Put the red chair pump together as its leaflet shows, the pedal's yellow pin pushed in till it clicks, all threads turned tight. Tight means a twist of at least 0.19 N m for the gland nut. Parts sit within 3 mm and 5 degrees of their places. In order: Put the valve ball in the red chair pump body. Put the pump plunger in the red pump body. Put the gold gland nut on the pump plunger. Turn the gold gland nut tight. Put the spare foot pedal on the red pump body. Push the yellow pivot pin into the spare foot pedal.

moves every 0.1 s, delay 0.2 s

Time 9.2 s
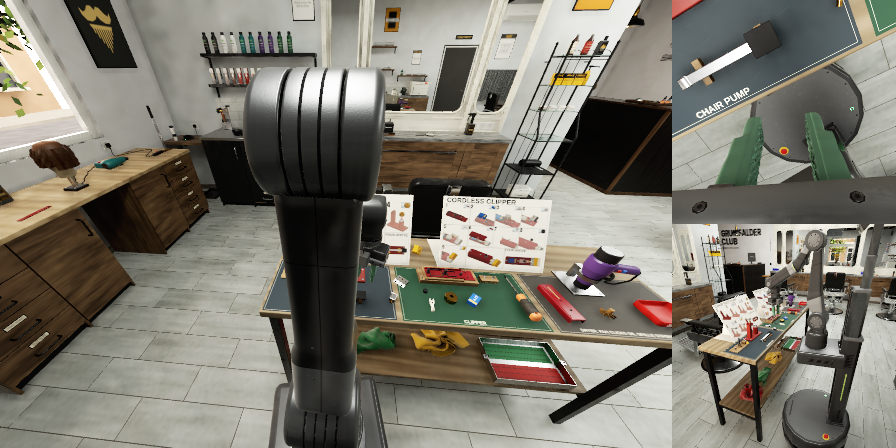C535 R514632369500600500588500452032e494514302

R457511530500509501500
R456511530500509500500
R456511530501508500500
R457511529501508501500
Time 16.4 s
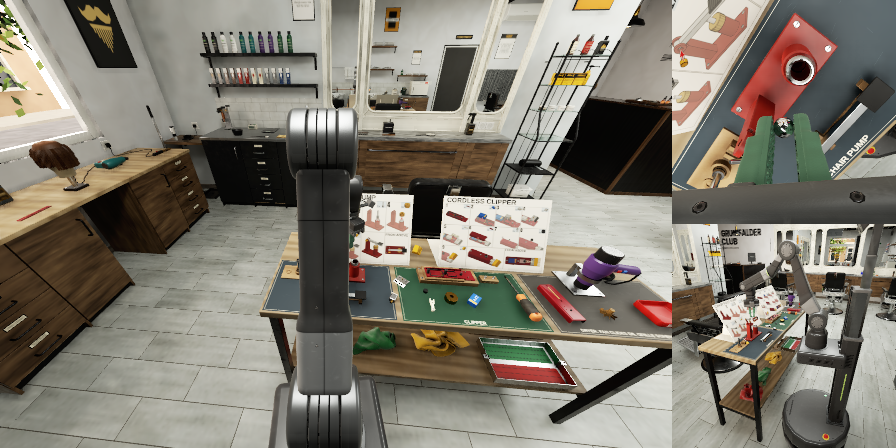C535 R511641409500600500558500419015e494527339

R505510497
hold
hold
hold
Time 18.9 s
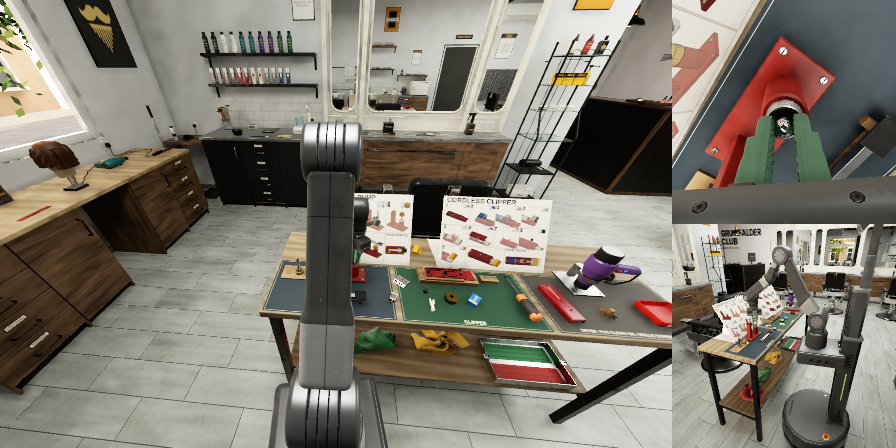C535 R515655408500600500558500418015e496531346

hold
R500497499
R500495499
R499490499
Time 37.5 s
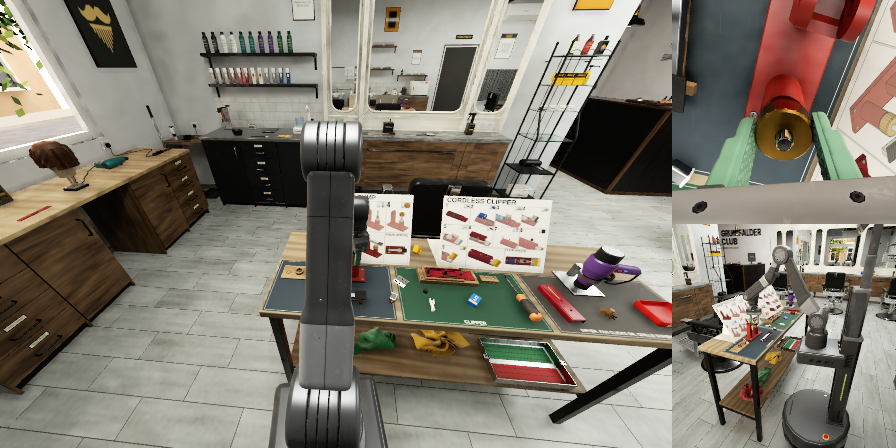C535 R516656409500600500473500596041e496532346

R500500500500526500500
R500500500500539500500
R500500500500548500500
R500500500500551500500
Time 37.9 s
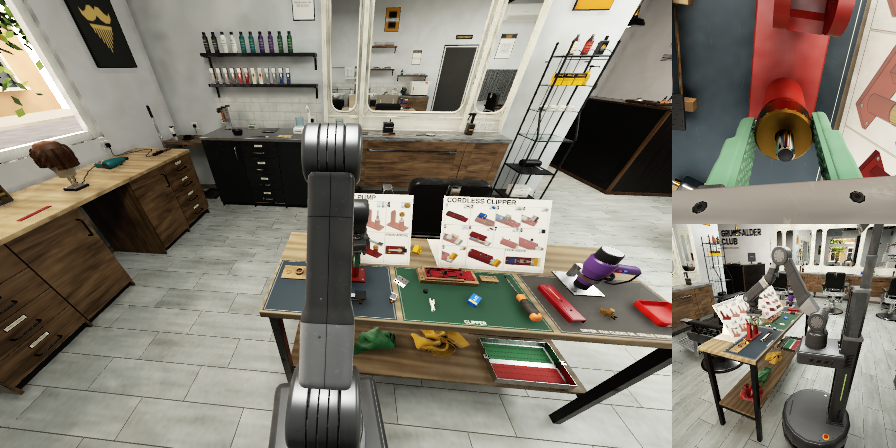C535 R516657409500600500500500600041e496532347

R500500500501551500500
R500500500501552501500
R500500499501552501500
R500500499500552500500
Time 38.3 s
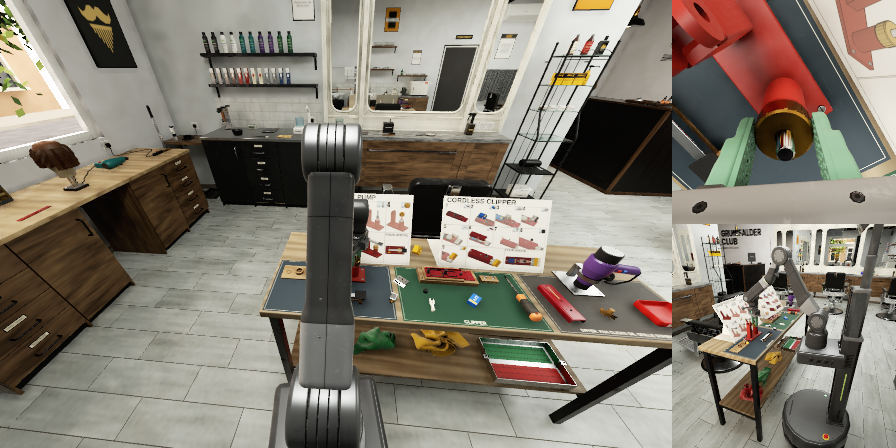C535 R516657409500600500570500571041e496532347

R500500499500552500500
R500500499500551501500
R500500499500551501500
R499500499500552501500
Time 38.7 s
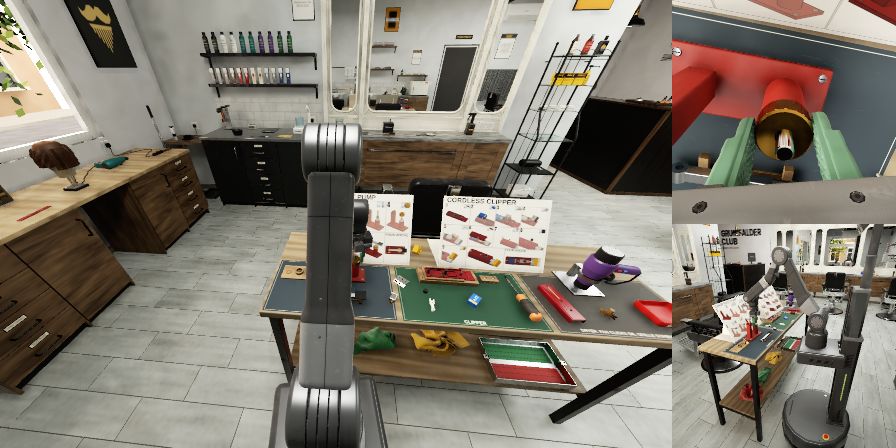C535 R516657409500600501600500500041e496532347

R499500499500552501500
R499500499501551501500
R499500499501551500500
R499500500501552500500
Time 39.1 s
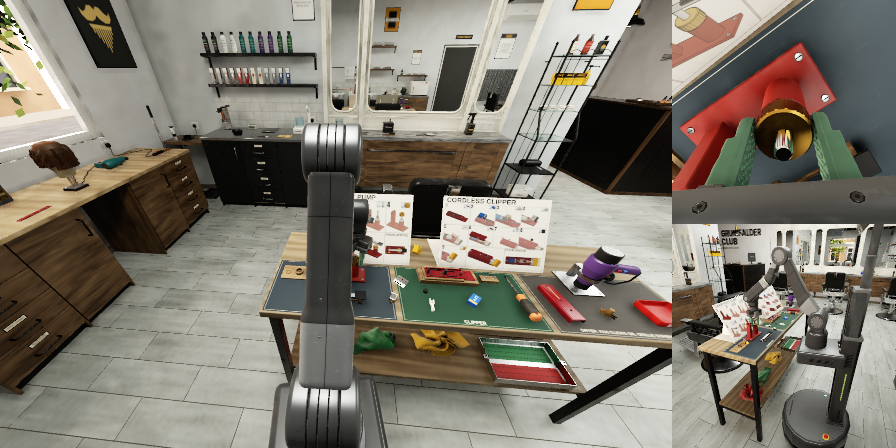C535 R516657409500600500570500429041e496532347

R499500500501552501500
R499500500501551501500
R499500500501551501500
R499500500501551500500
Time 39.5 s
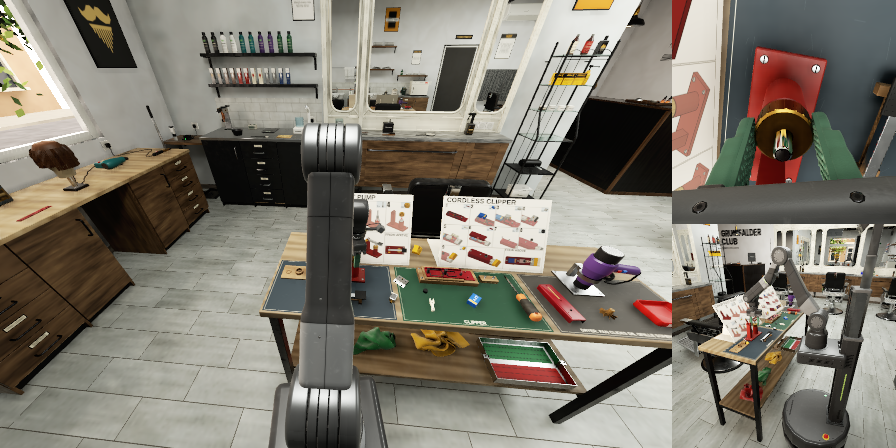C535 R516657409500600500499500400041e496532347

R499500500501552500500
R499500500501552500500
R499500500501550500500
R499500500501543500500
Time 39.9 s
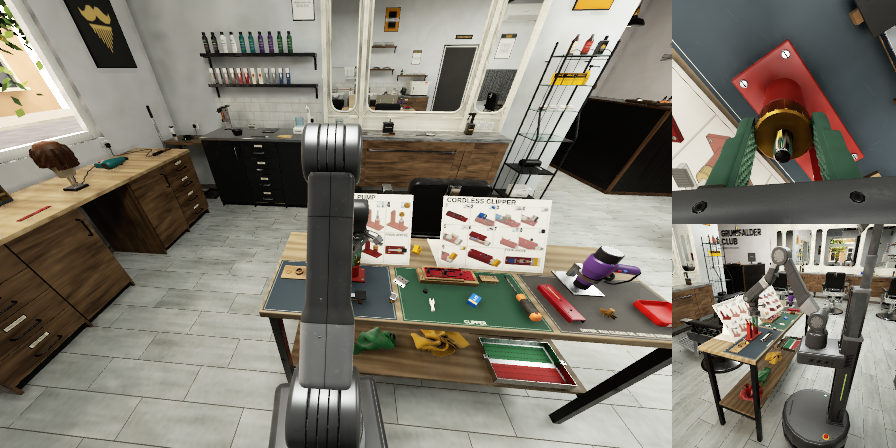C535 R516657409500600500428500430041e496532347

R499500500501533500500
R499500500501518500500
hold
hold
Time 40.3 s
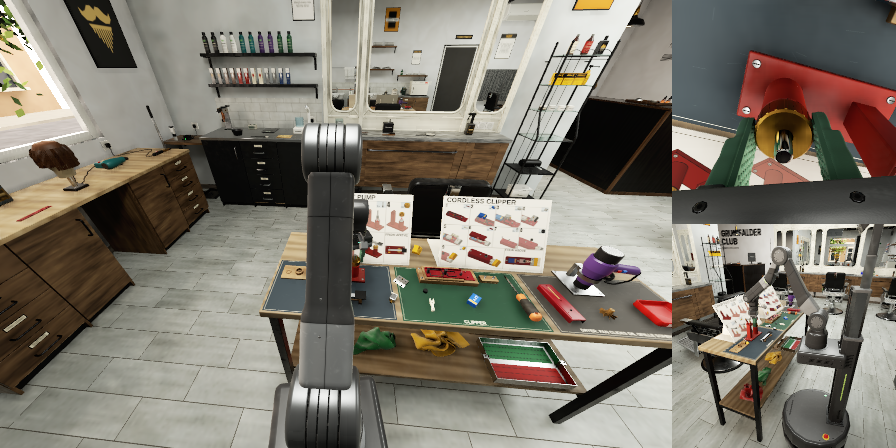C535 R516657409500600500402500481041e496532347

R499501500500500500510
hold
hold
hold
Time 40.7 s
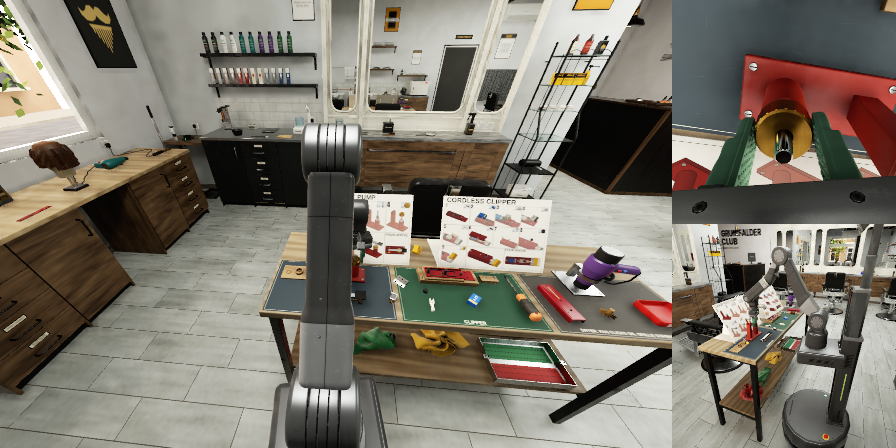C535 R516657409500600500401500484041e496532347

R500499499501497500500
R500499499501486500500
R500499499500473500500
R500499499500461500500
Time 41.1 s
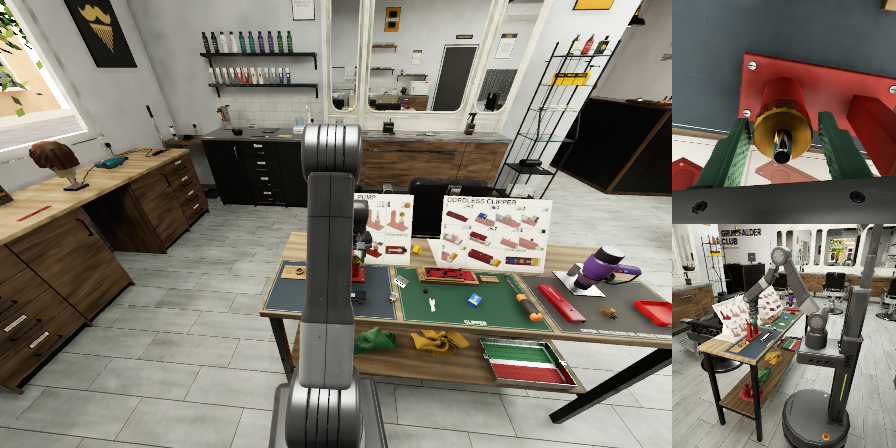C535 R516658409500600501402500479051e496532347

R500499499500452500500
R500499499500448499500
R500499499500448499500
R500499499500448500500
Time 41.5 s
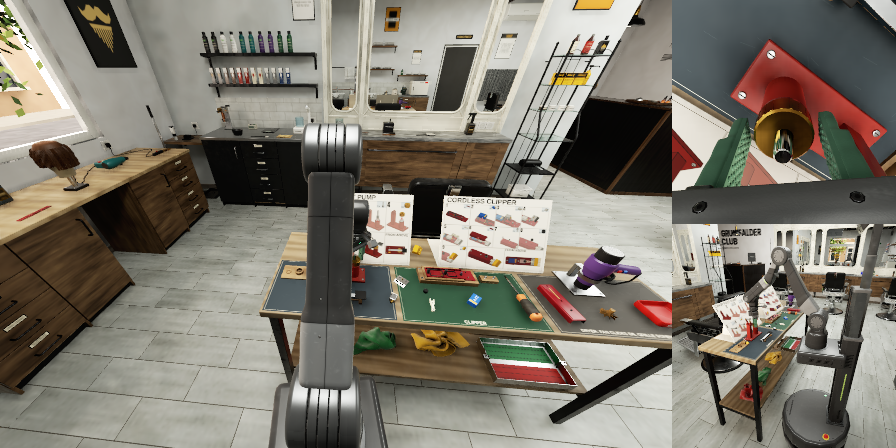C535 R516657409500600501434500425051e496532347

R500499499500447500500
R500499499500447500500
R499500499500448500500
R500500499500448500500
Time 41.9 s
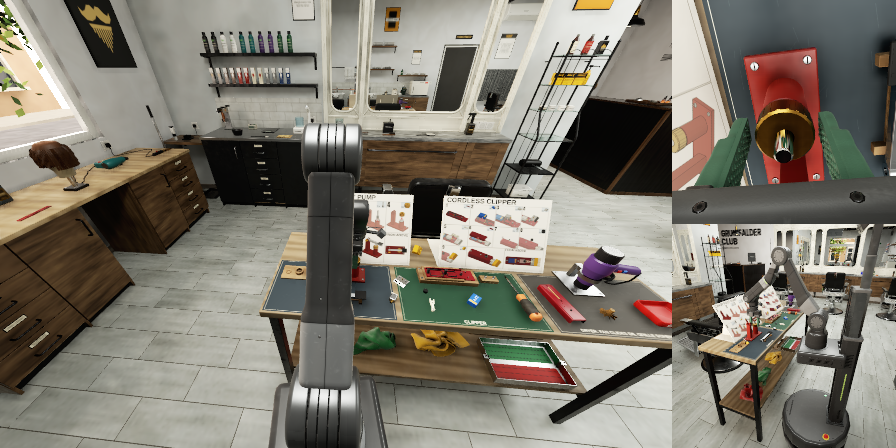C535 R516657409500600501508501400051e496532347

R500499499500448499500
R500499499500448499500
R499499499500447500500
R500500499500447500500
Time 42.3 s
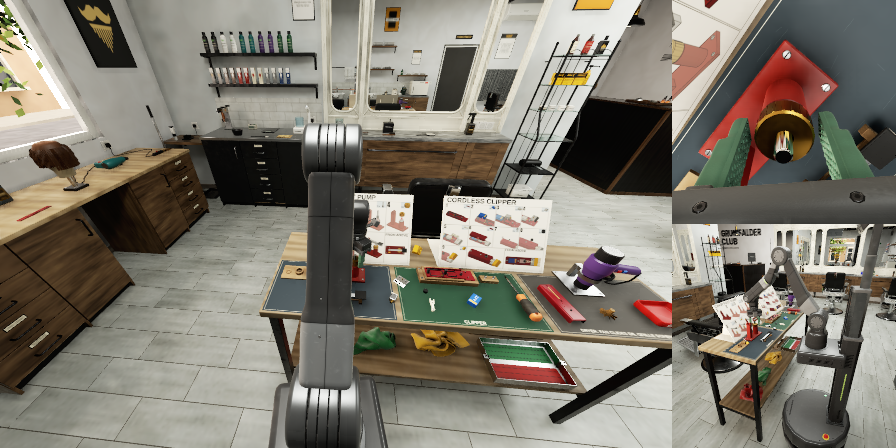C535 R516657409500600501577500437051e496532347

R500499499500448500500
R500499499500448499500
R500499499500448499500
R499500499500448500500
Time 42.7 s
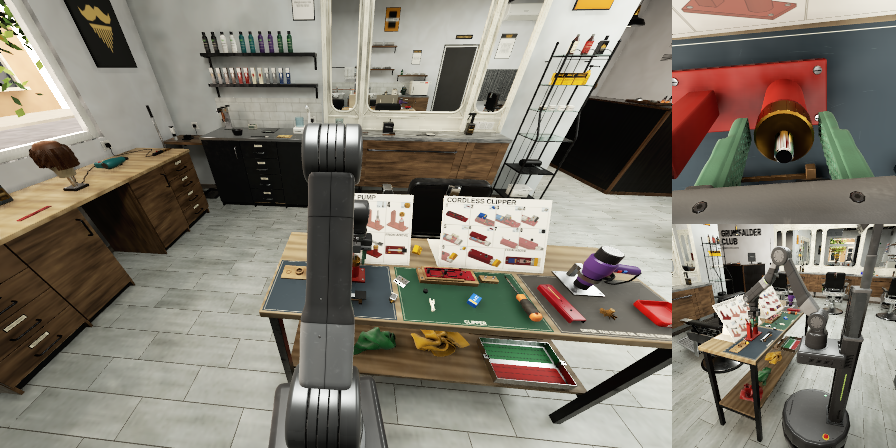C535 R516657409500600501599500512051e496532347

R499500499500448500500
R500499499500447500500
R500499499500447500500
R500499499500448499500
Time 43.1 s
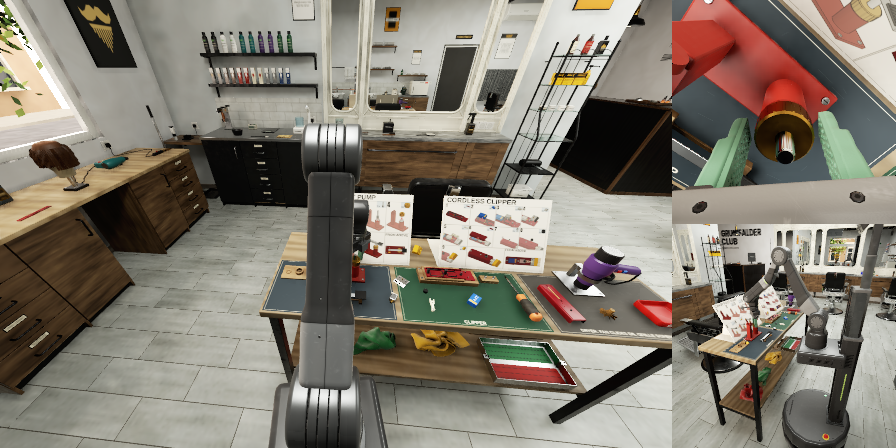C535 R516658409500600500560500580051e496532347

R500499499501449499500
R500499499501457500500
R500499499500467500500
R500500499500481500500
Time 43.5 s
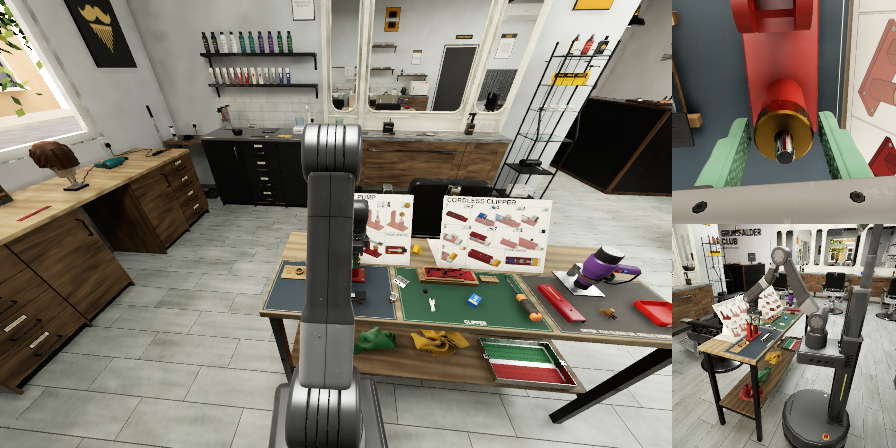C535 R516657409500600501487499599051e496532347

hold
hold
R499499499500500500477
hold
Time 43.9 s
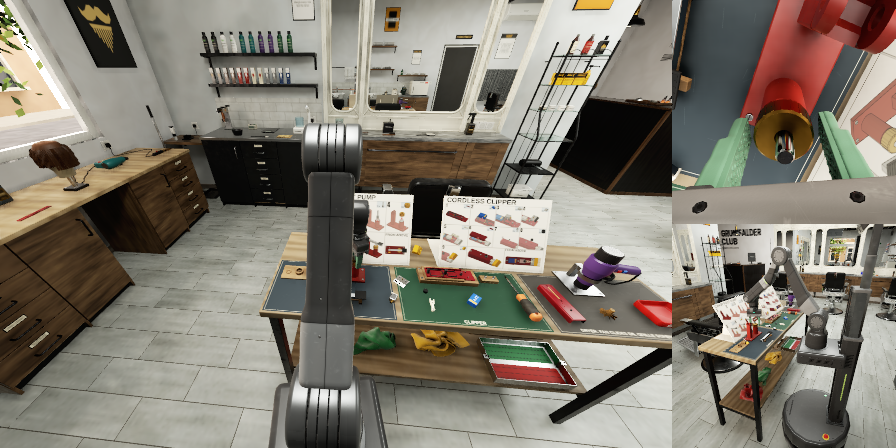C535 R516658409500600501464499593051e496532347

hold
hold
R500499500
hold
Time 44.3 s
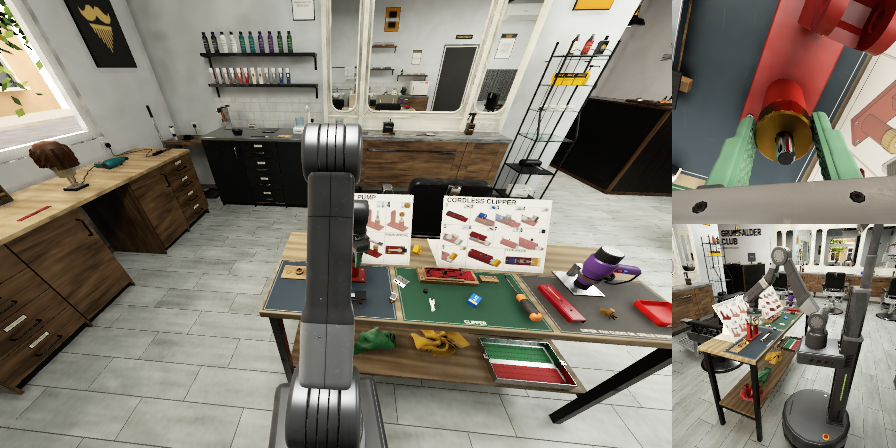C535 R516658409500600501464499593042e496532347

R500499500500503500500
R500499500500514500500
R500499500500527500500
R500499500500539500500
R500499500500549500500
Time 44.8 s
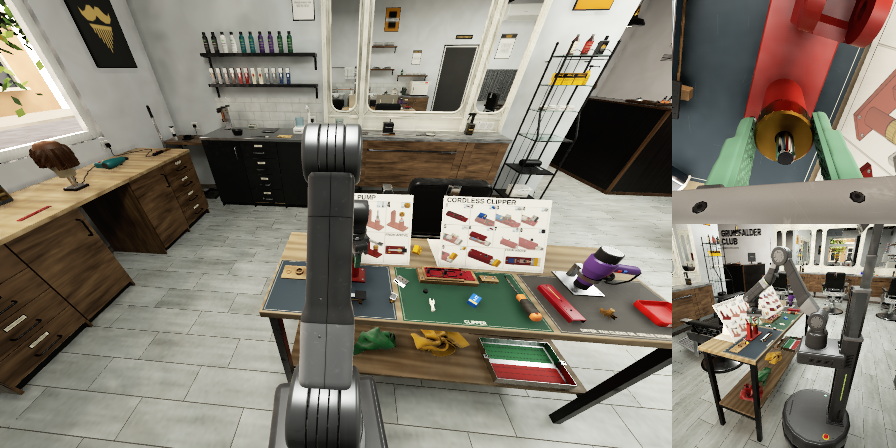C535 R516658409500600501484499599042e496532347

R500499500500553500500
R500499500500553500500
R500499499500553500500
R500499499500553501500
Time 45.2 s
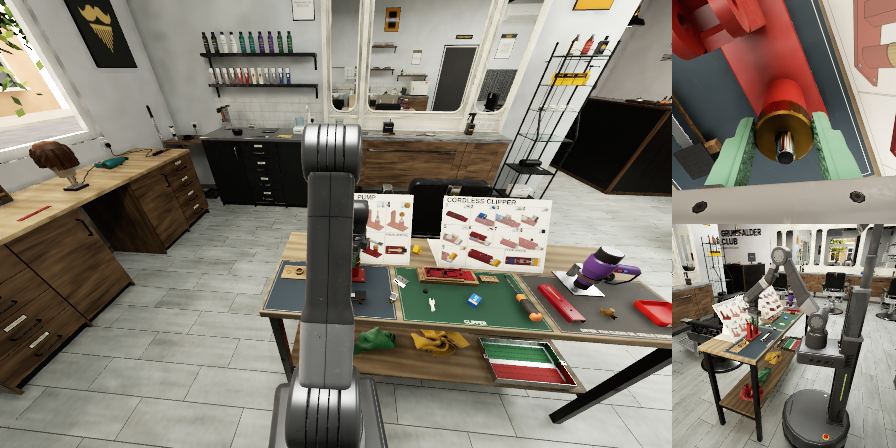C535 R516658409500600500557499582042e496532347

R500499499500553501500
R500499499500552500500
R500499499500552500500
R500499499500553501500
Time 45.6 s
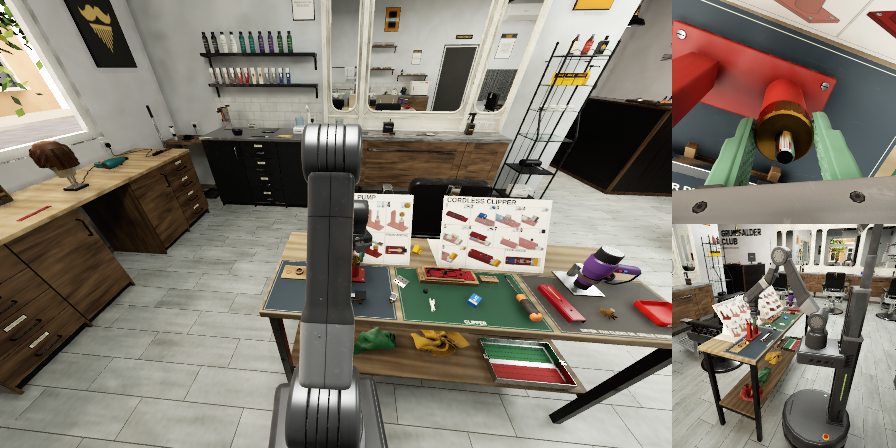C535 R516658409500600500599500516042e496532347

R499499499500553501500
R499499499501552501500
R499499499501552501500
R499499499500553501500
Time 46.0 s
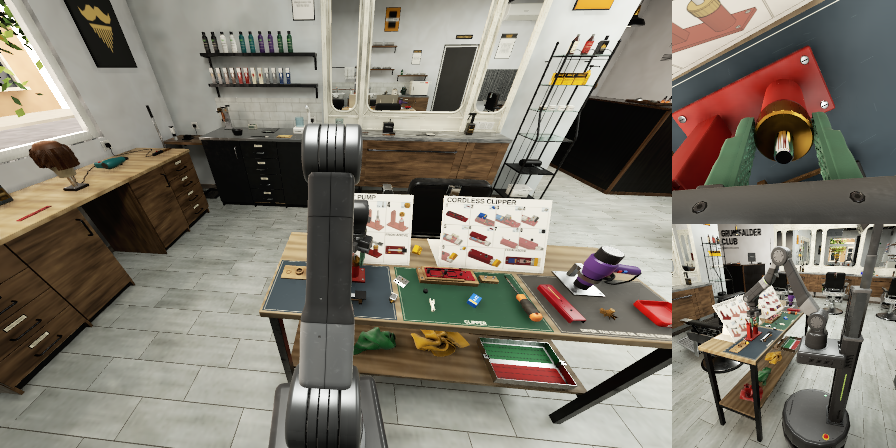C535 R516658409500600500580500440042e496532347

R499499499500553501500
R499499499501552501500
R499499500501552500500
R499499500501553500500
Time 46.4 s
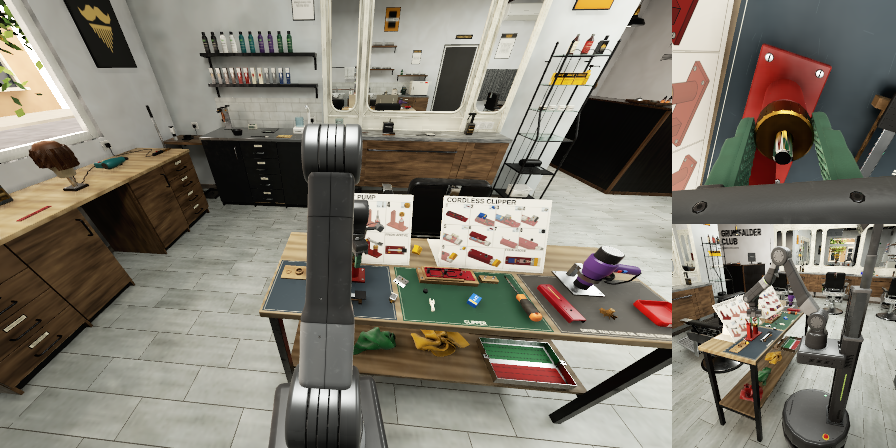C535 R516658408500600500512500401042e496532347

R499499500501553500500
R499499500501552500500
R499499500501552500500
R499499500501551500500
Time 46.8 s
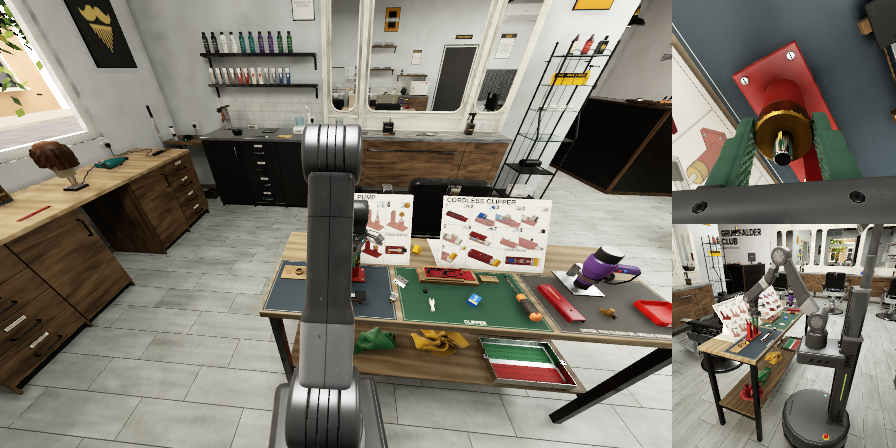C535 R516658408500600500437500423042e496532347

R499499500501544500500
R499499500501534500500
R499499500501519500500
hold
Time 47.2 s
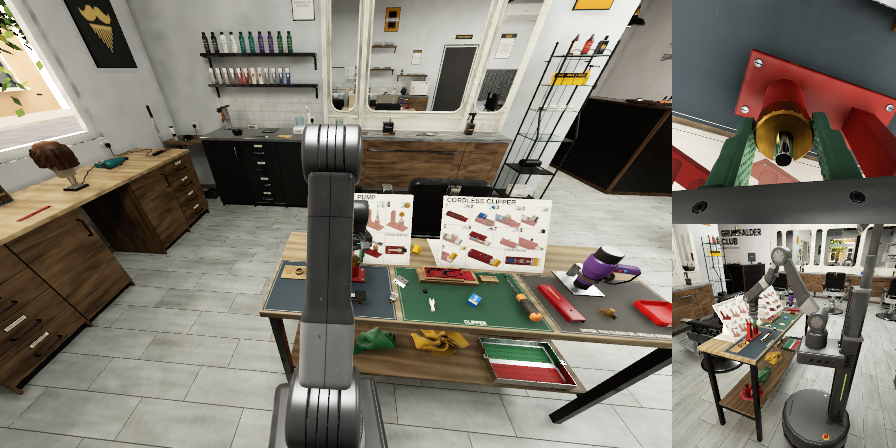C535 R516658408500600500402500478042e496532347

hold
R499499500501499500510
hold
hold
hold
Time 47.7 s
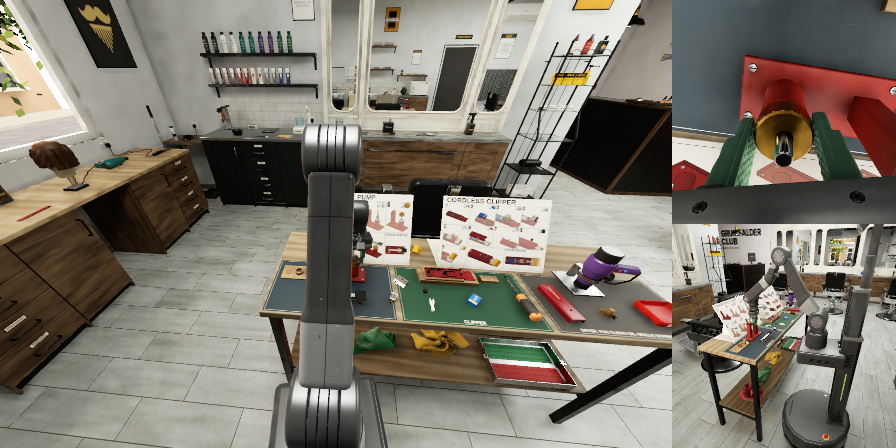C535 R516658408500600500401500483042e496532347

R500499499500498500500
R500499499500487500500
R500500499500473500500
R500500499500460500500
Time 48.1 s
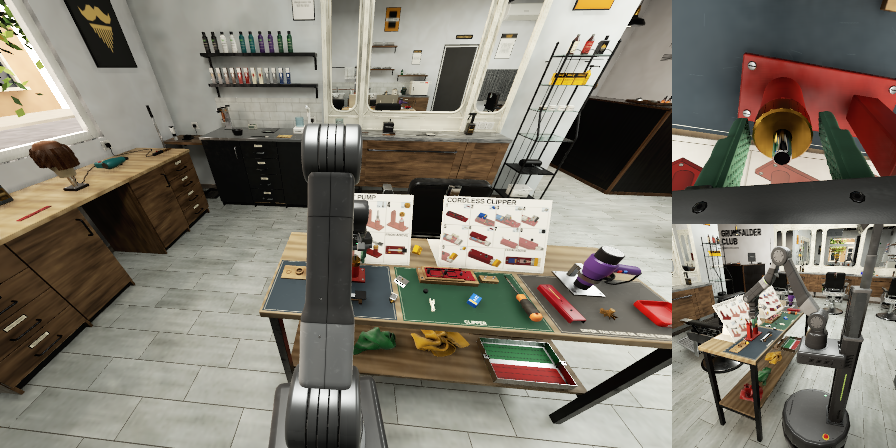C535 R516658409500600500402500479052e496532347

R500499499500452500500
R500499499501448500500
R500499499501447500500
R500499499500448499500
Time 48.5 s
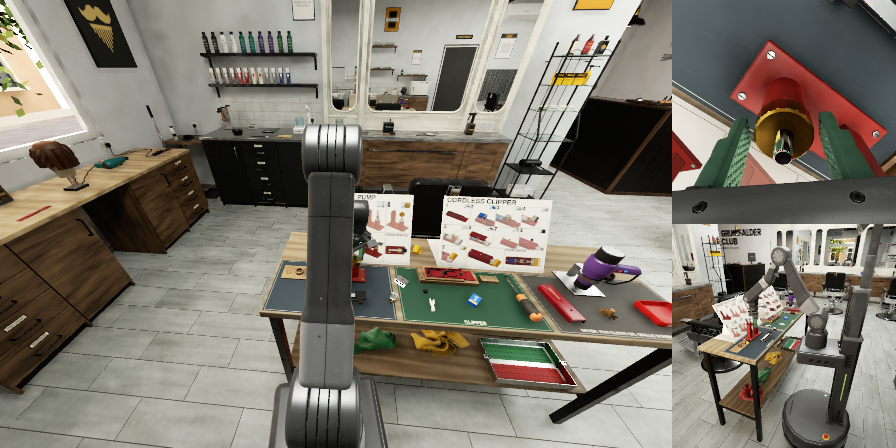C535 R516658409500600500434500425052e496532347

R500499499500448499500
R499500499500448500500
R500500499500448500500
R500499499500447500500
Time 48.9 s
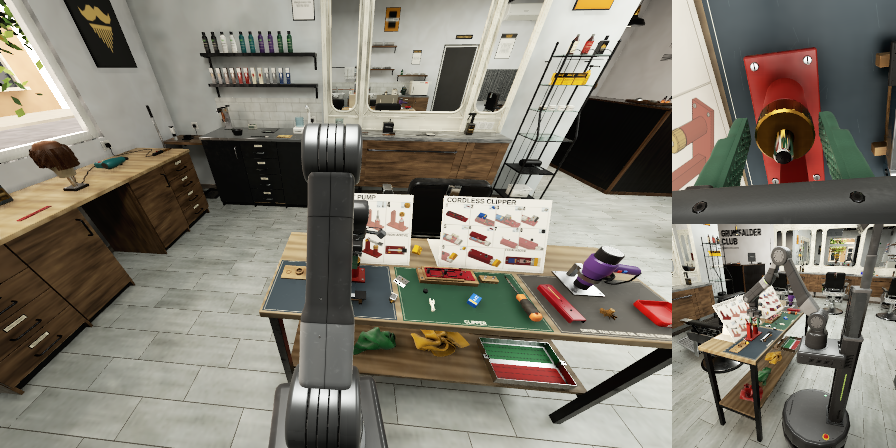C535 R516658409500600501508501400052e496532347

R500499499500447499500
R500499499500448499500
R499499499500448500500
R500499499500448500500
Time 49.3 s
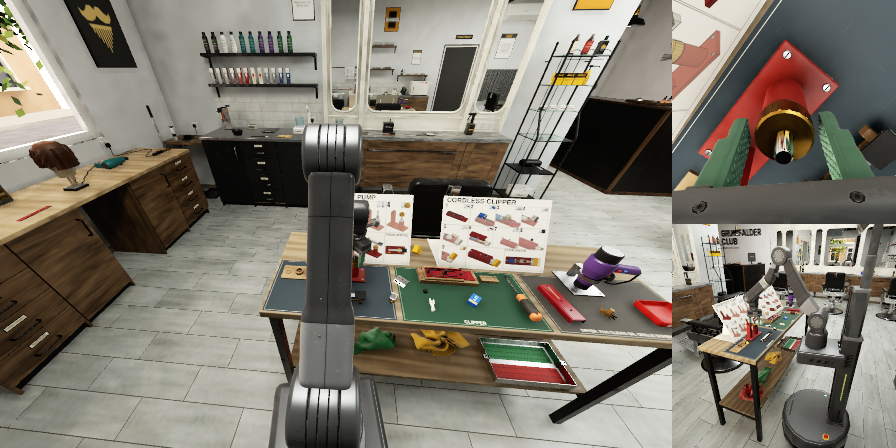C535 R516658409500600501578500437052e496532347

R500499499500448499500
R500500499500447499500
R499500499500447500500
R500499499500448500500
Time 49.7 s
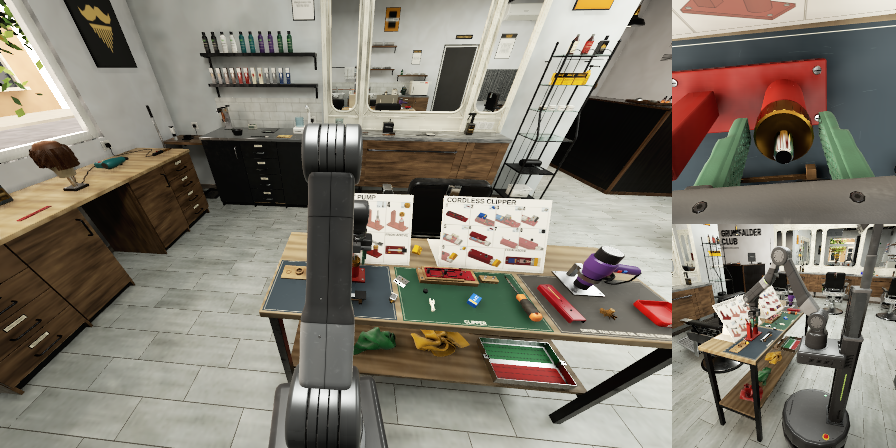C535 R516658409500600501599500512052e496532347

R500499499500448500500
R500499499500448499500
R500499499500448499500
R499499499500447500500
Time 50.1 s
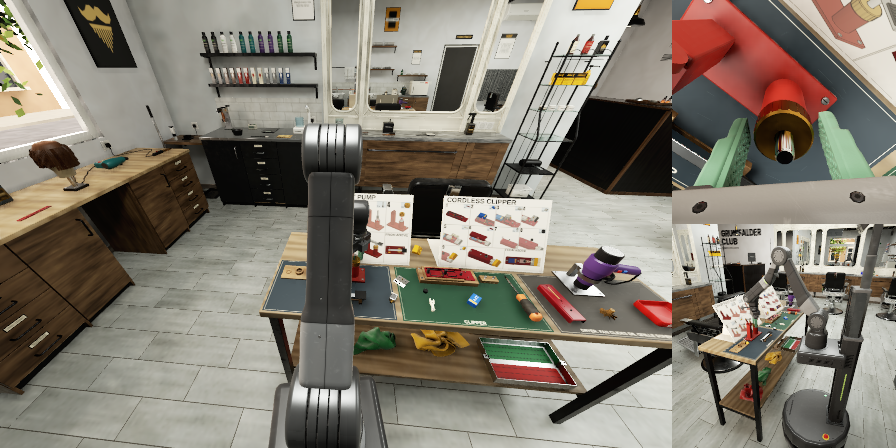C535 R516658409500600500560500580052e496532347

R500500500500449500500
R500500499500457500500
R500499499500467500500
R500499499501481500500
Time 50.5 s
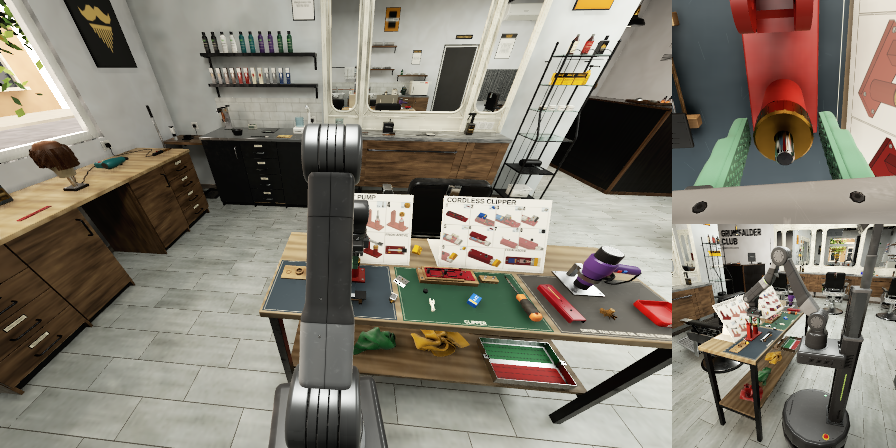C535 R516658409500600500487500599052e496533347

hold
hold
R499499499500500500476
hold
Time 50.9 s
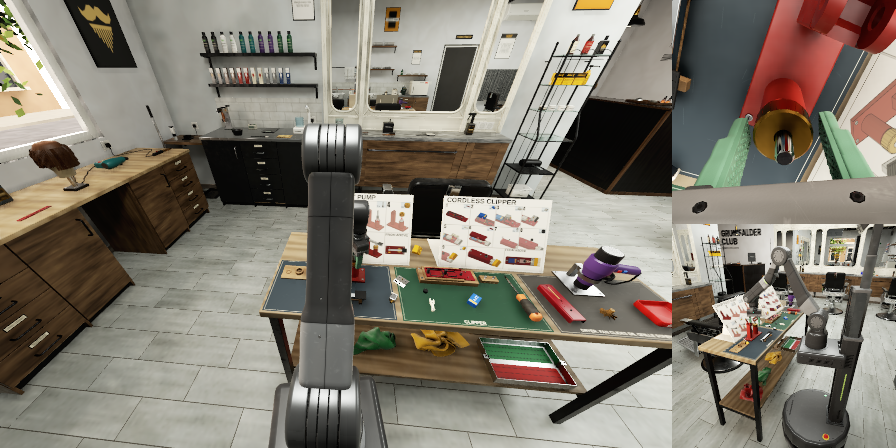C535 R516658409500600501464499593052e496532347

hold
hold
hold
hold
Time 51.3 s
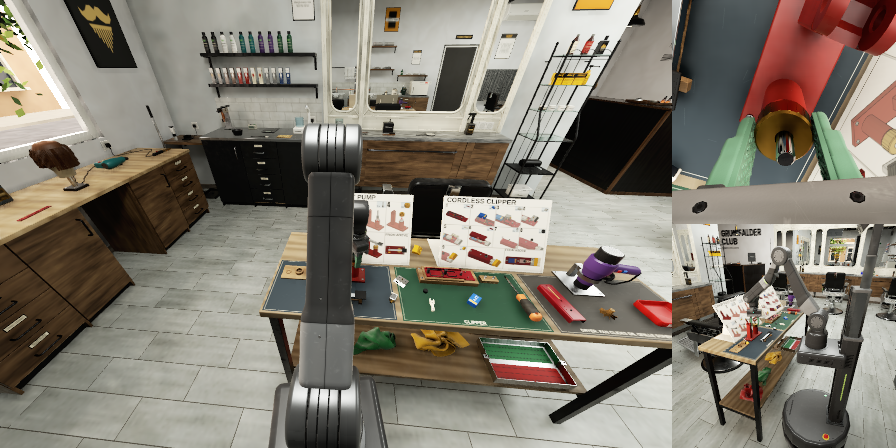C535 R516658409500600501464499593041e496532347

R500499500500503500500
R500499500500514500500
R500499500500527500500
R500499500500539500500
R500499500500549500500
R500499500500553500500
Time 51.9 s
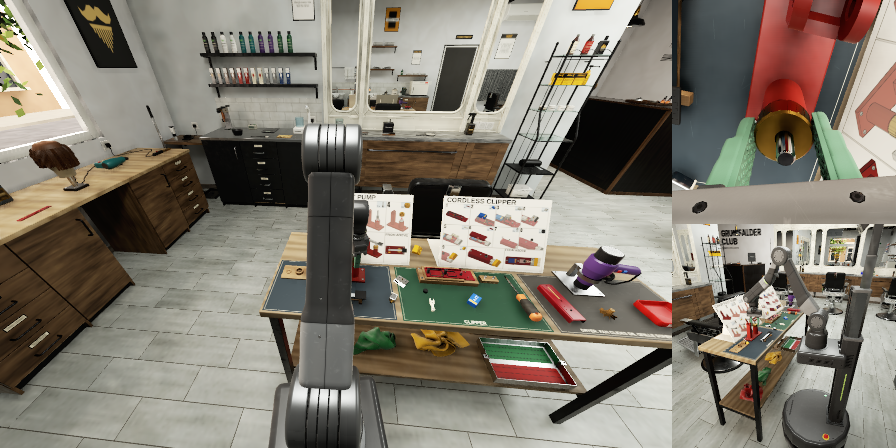C535 R516658409500600501492499600041e496532347

R500499500500553500500
R500499499500553501500
R500499499500553501500
R500499499500553500500
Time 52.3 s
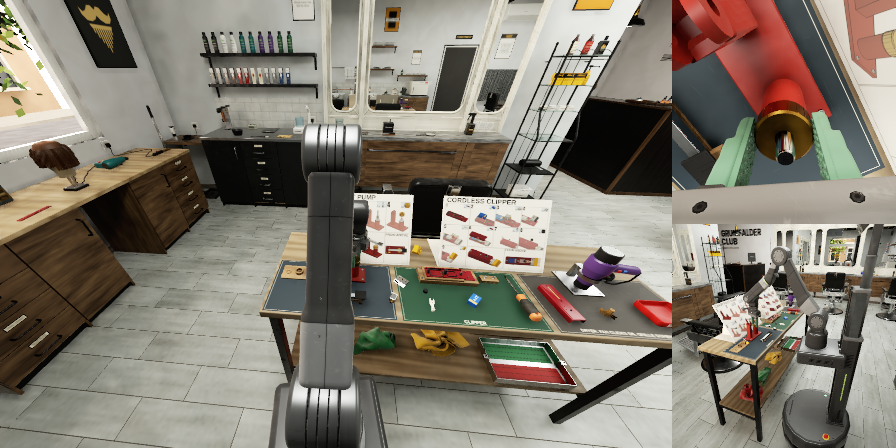C535 R516658409500600501565499576041e496532347

R500499499500552500500
R500499499500552501500
R500499499500553501500
R499500499500553501500
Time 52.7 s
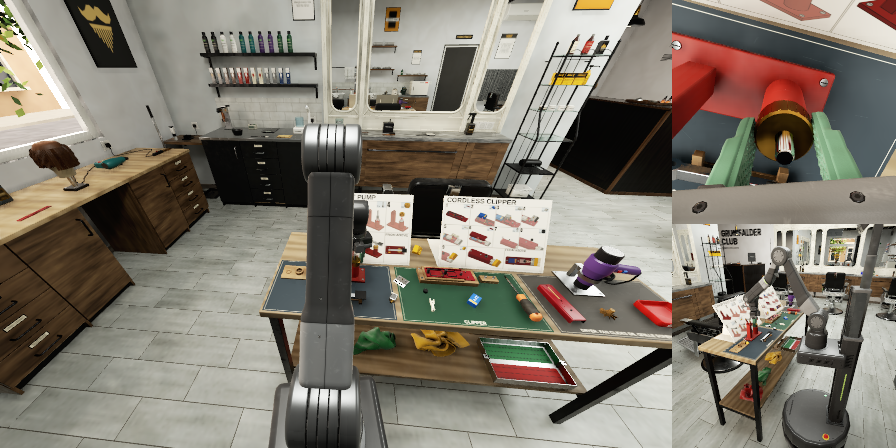C535 R516658409500600500600500506041e496532347

R499500499501552501500
R499500499501552501500
R499500499500553501500
R499500499500553501500
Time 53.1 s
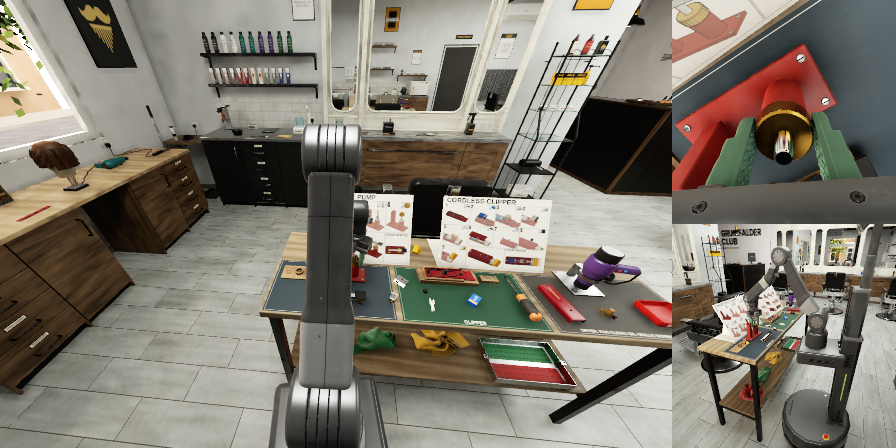C535 R516658409500600500573500432041e496532347

R499500500501552500500
R499500500501552500500
R499500500501553500500
R499500500501553500500
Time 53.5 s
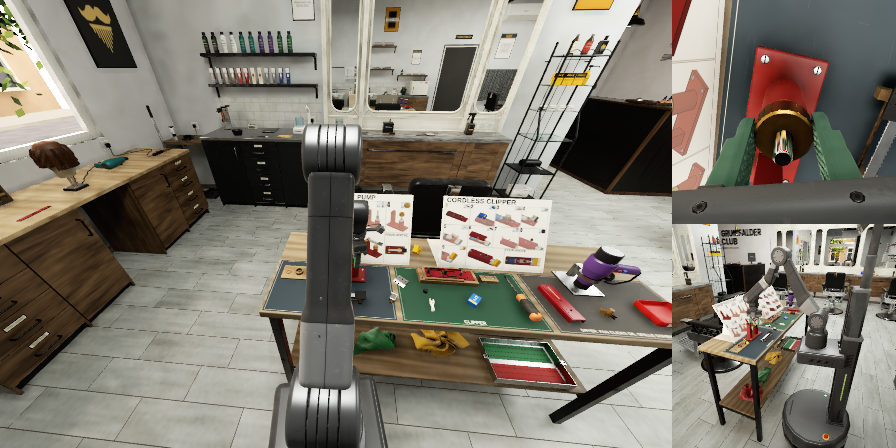C535 R516658409500600500502500400041e496533347

R499500500501552500500
R499500500501552500500
R499500500501551500500
R499500500501544500500
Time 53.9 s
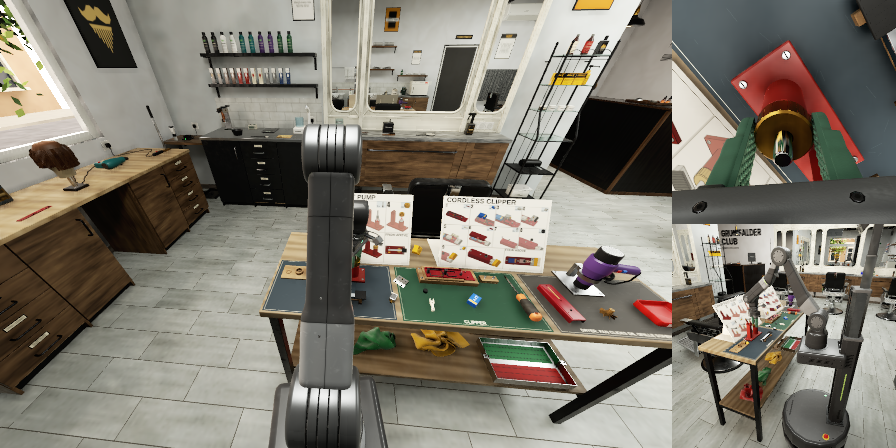C535 R516658409500600500429500429041e496533347

R499500500501534500500
R499499500501519500500
hold
hold
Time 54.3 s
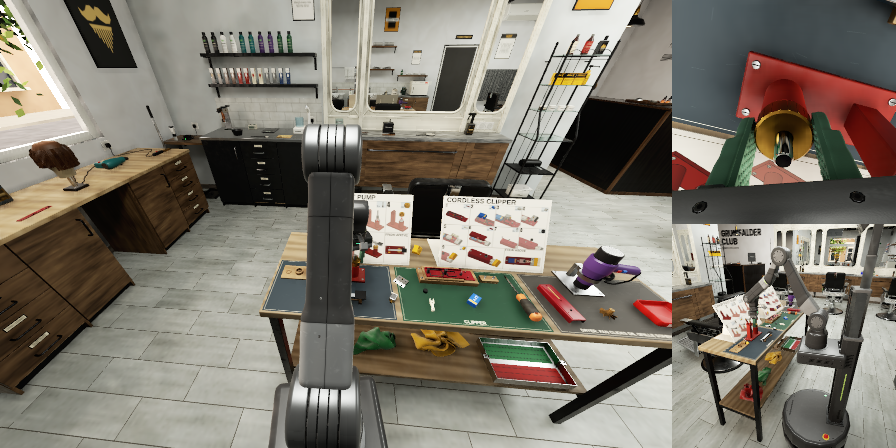C535 R516658409500600500402500481041e496533347

R499499500501499500510
hold
hold
hold
hold
